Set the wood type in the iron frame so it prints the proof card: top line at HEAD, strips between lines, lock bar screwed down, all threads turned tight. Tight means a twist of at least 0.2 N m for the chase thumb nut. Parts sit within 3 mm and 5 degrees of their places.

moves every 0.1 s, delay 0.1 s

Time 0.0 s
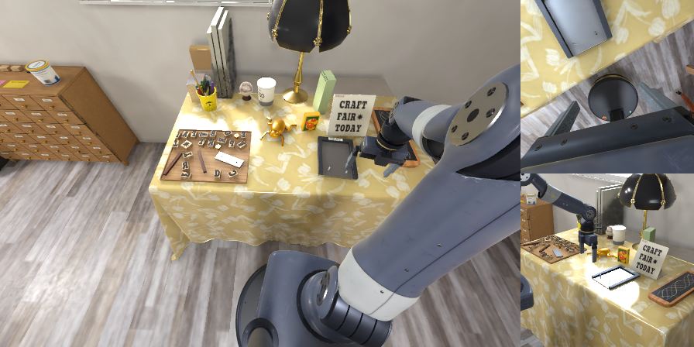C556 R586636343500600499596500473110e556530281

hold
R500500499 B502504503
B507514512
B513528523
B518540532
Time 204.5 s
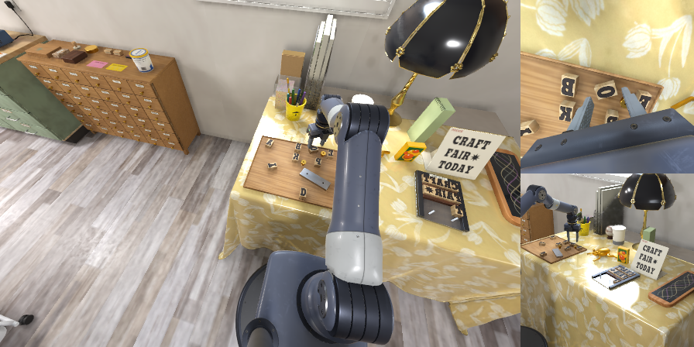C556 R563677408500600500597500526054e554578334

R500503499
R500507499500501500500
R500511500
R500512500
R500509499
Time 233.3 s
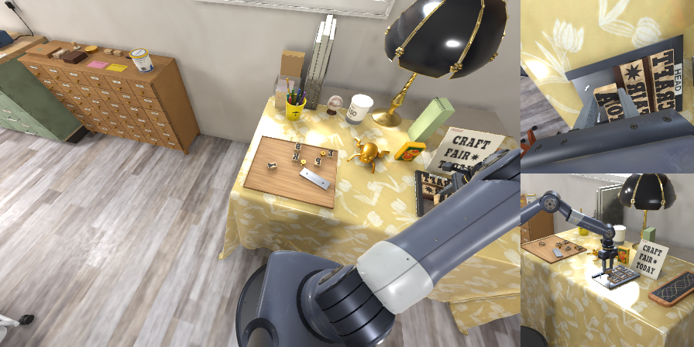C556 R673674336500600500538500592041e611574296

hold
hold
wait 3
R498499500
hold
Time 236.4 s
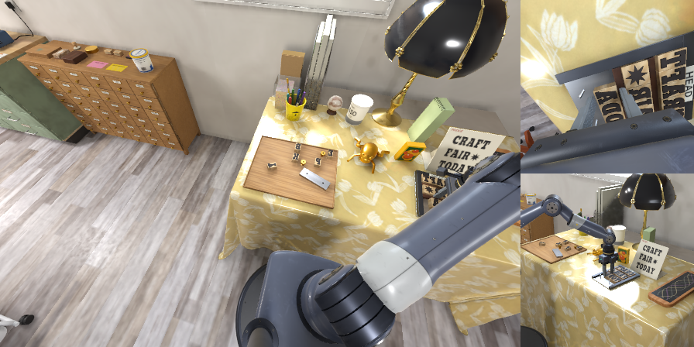C556 R674680336500600500537500593046e613578297

R492482501500501500508
R480488505500504500500
R466495510500506500500
R452499514500508500500
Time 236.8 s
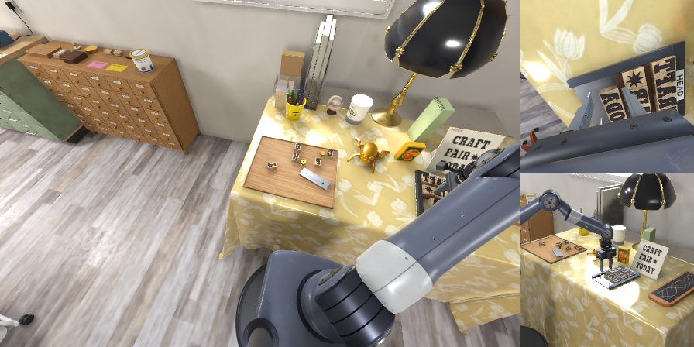C556 R665675338500600500542500591054e607570298

R442499517501510500500
R437499518501510501500
R436499518500510501500
R437499518500511500500
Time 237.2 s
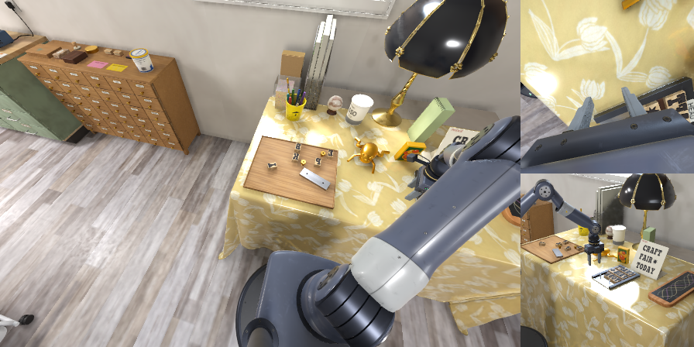C556 R643675345500600501554499584054e598561301

R435499519500511500500
R436499518500511501500
R436499518500511501500
R436499519500511501500
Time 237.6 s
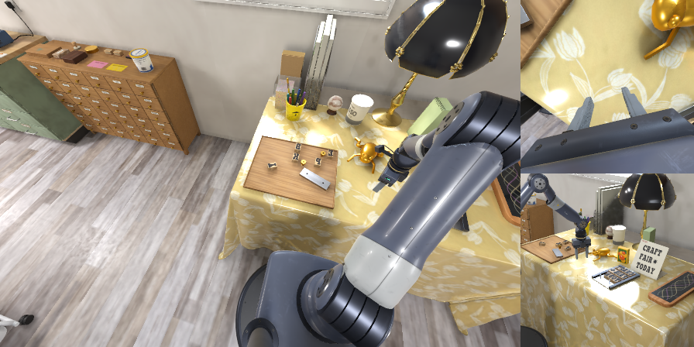C556 R611675354501600500569499572054e579553308

R437499518500510501500
R437500518500510501500
R437499518501511501500
R436499518501511501500
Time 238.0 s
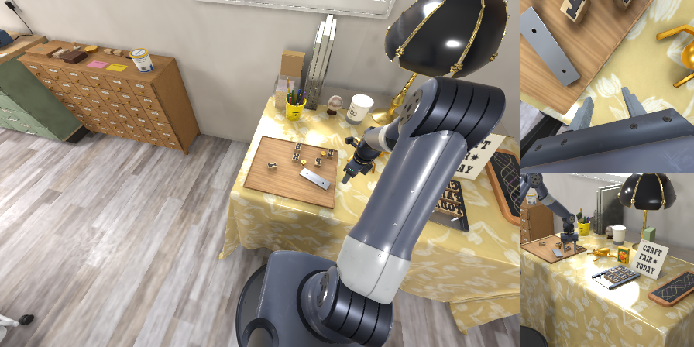C556 R583675362500600500580500560054e565550312

R436499519500511501500
R436500518500511501500
R437500518500510501500
R437499518500510501500
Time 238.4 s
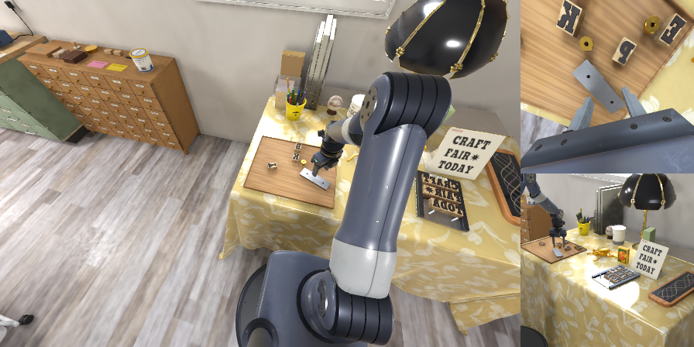C556 R558675369500600500588500548054e553551316

R437499518500511501500
R438499518501511501500
R442500516501510501500
R449499514500509501500
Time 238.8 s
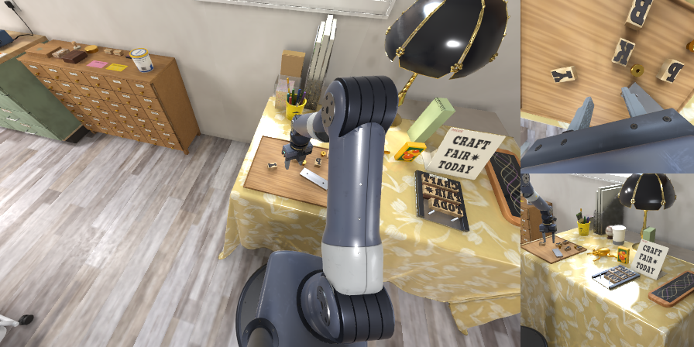C556 R528675379500600501595499531054e535555320

R459499511500507501500
R470499508500505501500
R479500506500503500500
R490502503
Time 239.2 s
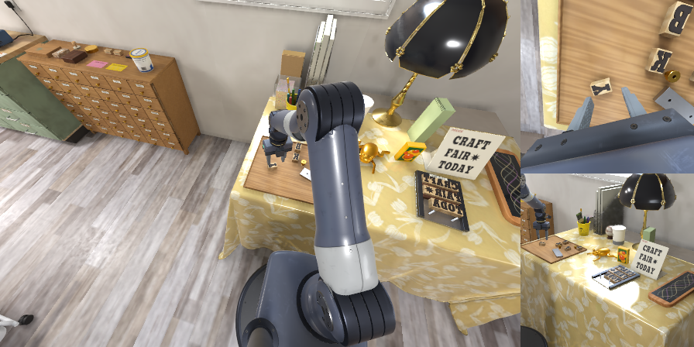C556 R514675382500600500597500524054e528558322

R496505500501501501500
R499505500
R500503499500500500500
R501501499
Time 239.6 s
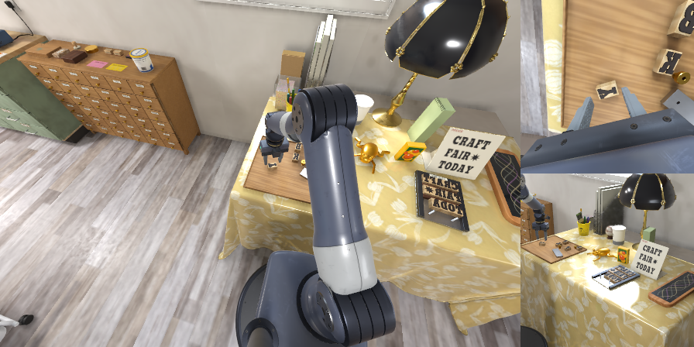C556 R512677383500600500597500522054e526561323

hold
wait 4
R502499499
hold
hold
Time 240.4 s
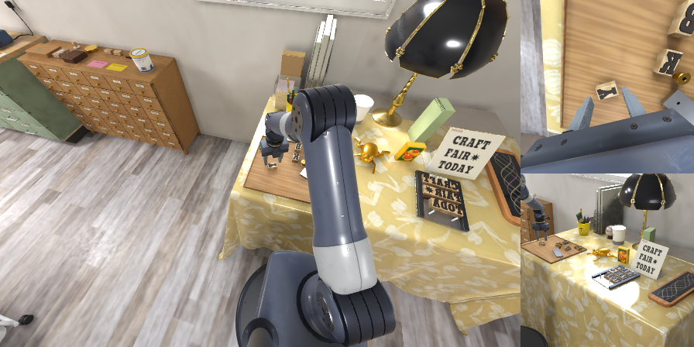C556 R512677383500600500597500523054e527561323

hold
R501503499
R501507499
R501511499
R500512499
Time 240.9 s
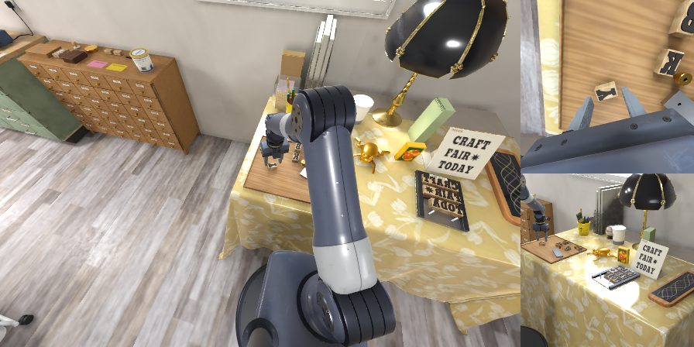C556 R513679383500600500597500523054e526562324

R500510499
R501505499
hold
hold
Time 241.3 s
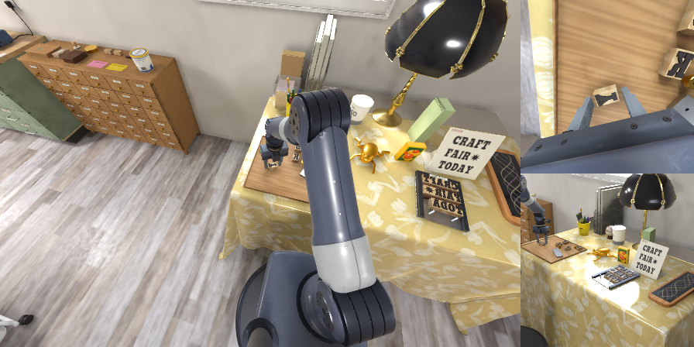C556 R513683383500600500597500523054e526564325

R500499499500500500481
hold
hold
hold
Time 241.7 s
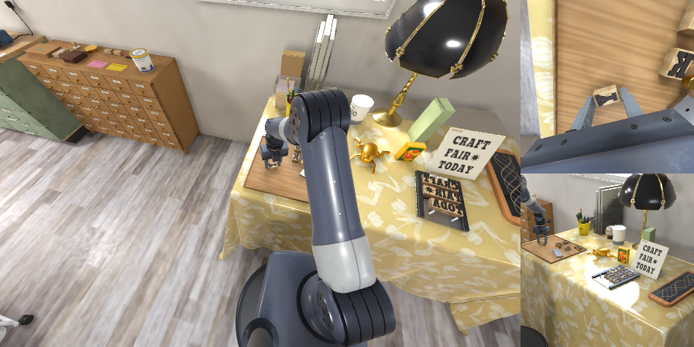C556 R512683383500600500597500523042e526564326

hold
hold
R501493499
R501485499
R503474498500501500500
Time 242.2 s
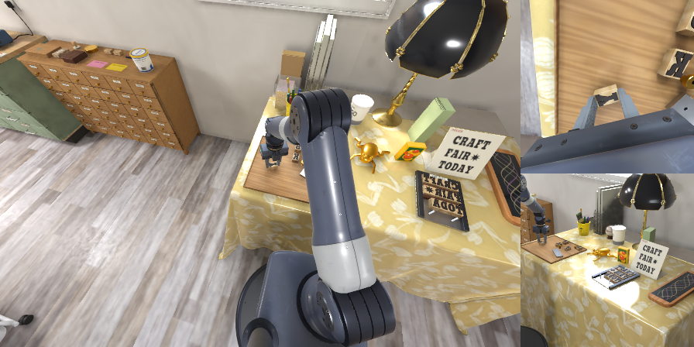C556 R513680383500600500597500523041e526562324

R508468497500503500500
R521476493500508500500
R535489489500514500500
R550495485500520501500
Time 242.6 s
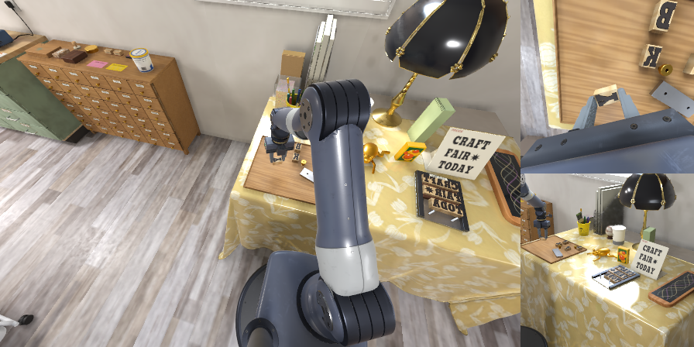C556 R521671381500600500599500510041e532555319

R560498482500524500500
R565499480500526500500
R565499480500526500500
R566499480500526500500
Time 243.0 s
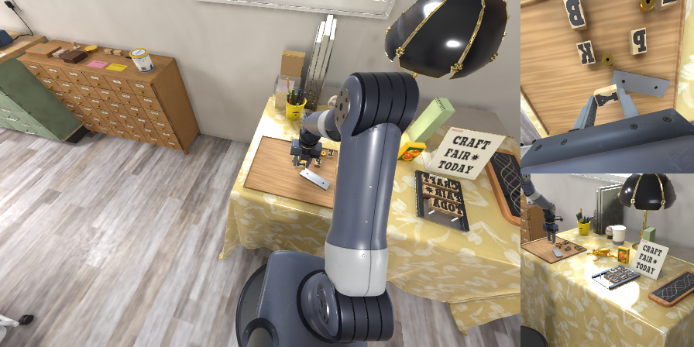C556 R548670373499600500596501472041e546550315

R567500480500527499500
R565500481500526499500
R566500480500526500500
R566499480500526500500
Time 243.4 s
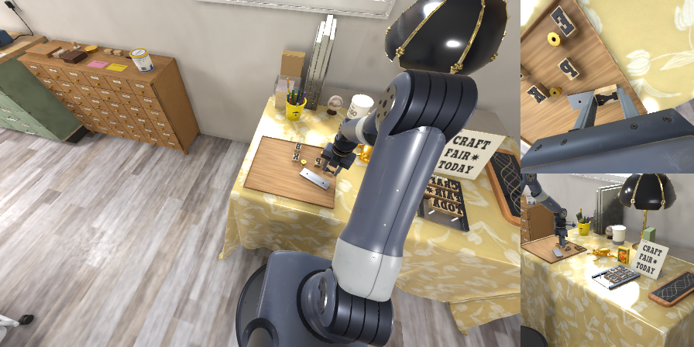C556 R577671364499600501577501436041e562548311

R566499480499526499500
R566499480499527499500
R567500480500527500500
R566500481500526500500
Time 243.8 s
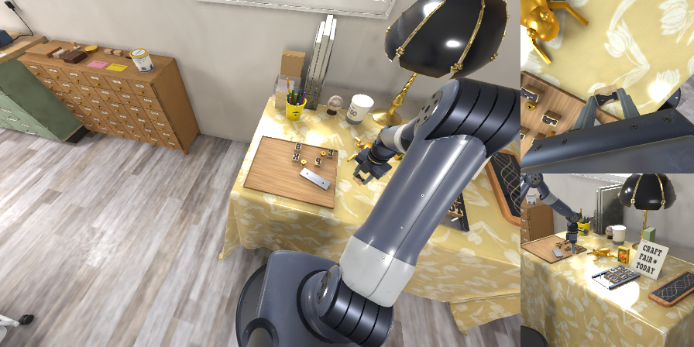C556 R603671357499600500549500413041e573549308

R566500480500526499500
R566499480500527499500
R565499479500527500500
R564499480500526500500
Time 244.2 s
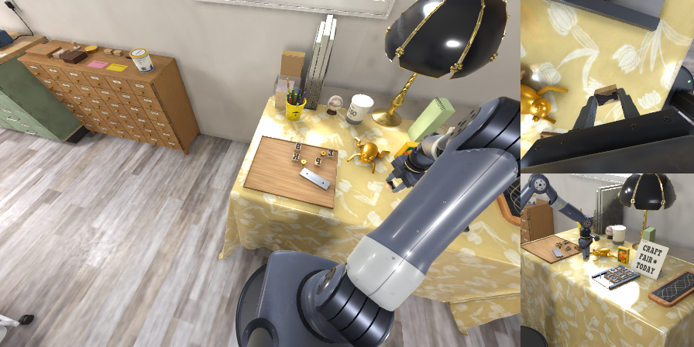C556 R635671347499600500505500400041e592556302

R562500481500525499500
R555500483500522499500
R546499485500519499500
R534499489500514499500
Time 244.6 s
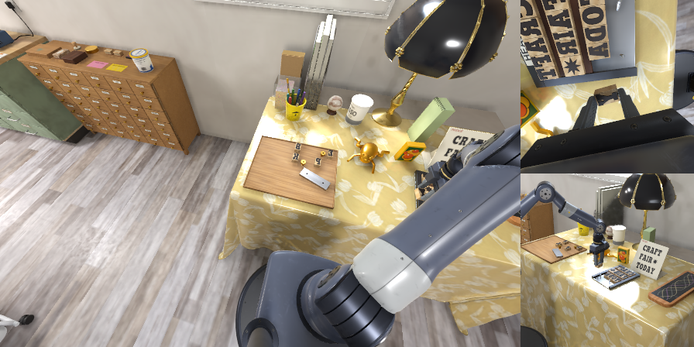C556 R659671340500600500472500404041e603565298

R523500493500509500500
R512504496500505500500
R505508498
R501509499500501499500
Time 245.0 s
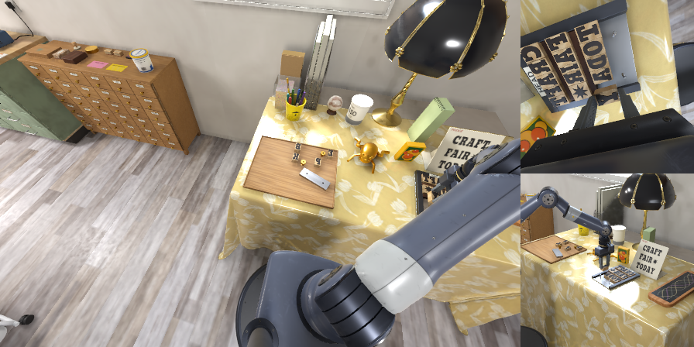C556 R666673338500600500463500407041e608570297

R500506500
R499502500
hold
hold
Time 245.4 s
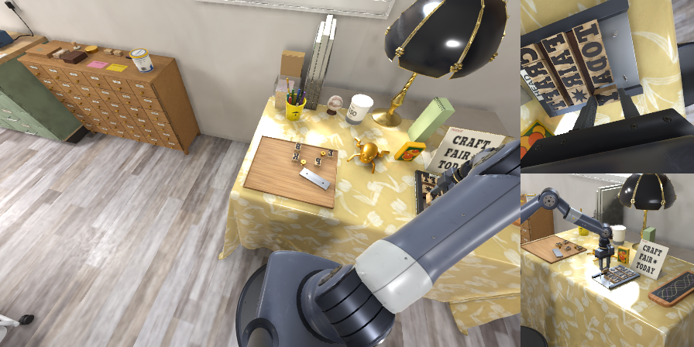C556 R666675338500600500462500407041e608571297

hold
hold
R498500500
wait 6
R499501499
R499504498
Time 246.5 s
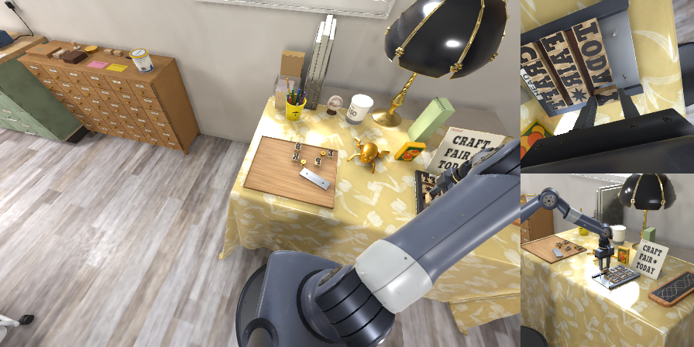C556 R666675338500600500462500407041e608570297

R499506499
R499506499
R501504499
R502502498
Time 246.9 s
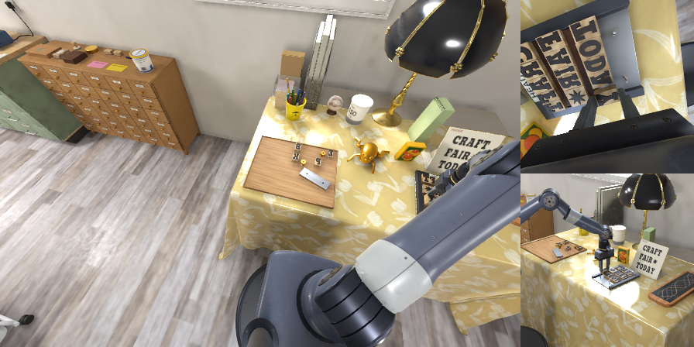C556 R666678338500600500462500407041e609572298

R501504499
R499506499
R499508500
R499508500
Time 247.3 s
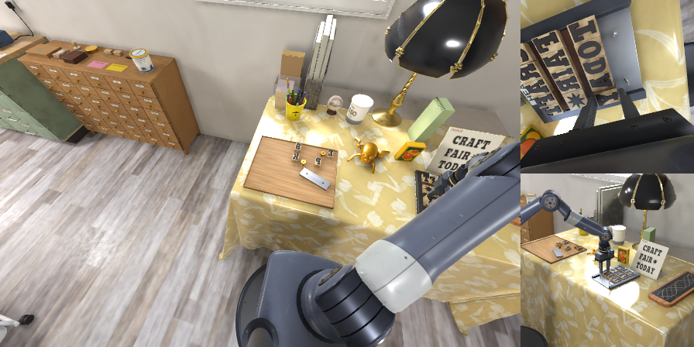C556 R666680338500600500462500407041e609574298

R500506501
R501501502
hold
hold
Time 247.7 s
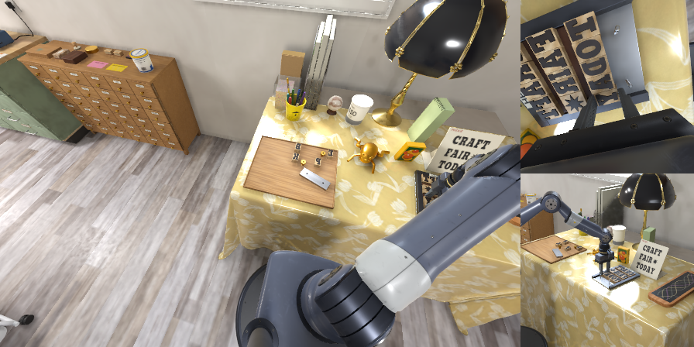C556 R667682338500600500462500407041e610575299

hold
R499500500500500500510
R499499500500500500505
R499498500
R499497499
